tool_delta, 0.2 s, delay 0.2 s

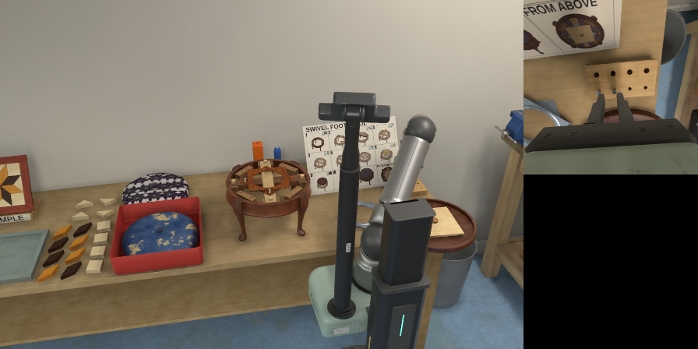R 560 1155 1727, 0 100 0, 99 0 14, 21. Base. Camera 1224, -2 53 85, 100 5 0

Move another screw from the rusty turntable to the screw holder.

R495418448500500500500
